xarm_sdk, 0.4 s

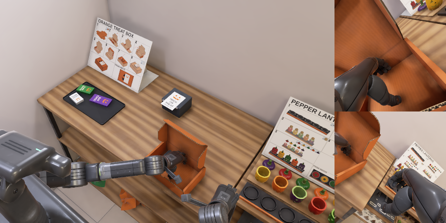R 467 -242 953, 19 3 -98, 97 13 19, 55, tips 15 12 124, 21 82 125, 4 82 126, -13 82 122, -27 85 109. L 547 6 824, 14 0 -99, -99 4 -14, 76, tips 15 -1 124, 21 -93 125, 4 -92 126, -13 -92 121, -28 -94 108. Base. Camera -27 -389 1958, 53 42 -74, 61 -79 -1
right.set_servo_cartesian([466.7, -241.6, 952.7, 168.9, -0.3, 97.5])
right.set_gripper_position(486)
right.move_thumb(15.1, 12.2, 124.0)
right.move_index(20.8, 82.1, 125.3)
right.move_middle(3.8, 82.1, 125.5)
right.move_ring(-12.6, 82.3, 121.6)
right.move_little(-27.1, 84.6, 109.2)
left.set_servo_cartesian([546.5, 6.1, 824.1, -171.9, 0.4, -92.2])
left.set_gripper_position(671)
left.move_thumb(15.0, -1.5, 124.1)
left.move_index(20.5, -92.6, 125.4)
left.move_middle(4.0, -91.8, 125.5)
left.move_ring(-12.7, -92.2, 121.5)
left.move_little(-27.8, -93.8, 107.5)
base.move(0.0, 0.0, 0.0)

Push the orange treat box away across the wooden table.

right.set_servo_cartesian([466.2, -244.6, 952.7, 169.7, -0.2, 97.7])
right.move_thumb(15.0, 12.0, 124.3)
right.move_index(20.8, 82.0, 125.3)
right.move_middle(4.1, 82.0, 125.0)
right.move_ring(-12.6, 82.2, 121.7)
right.move_little(-27.1, 84.0, 109.2)
left.set_servo_cartesian([594.7, 4.5, 825.1, -171.9, 0.4, -91.8])
left.set_gripper_position(672)
left.move_thumb(15.1, -1.9, 124.1)
left.move_index(21.4, -91.7, 125.5)
left.move_middle(4.0, -91.5, 125.5)
left.move_ring(-12.6, -92.7, 121.4)
left.move_little(-27.6, -93.8, 107.4)
base.move(-0.1, 0.0, 0.0)
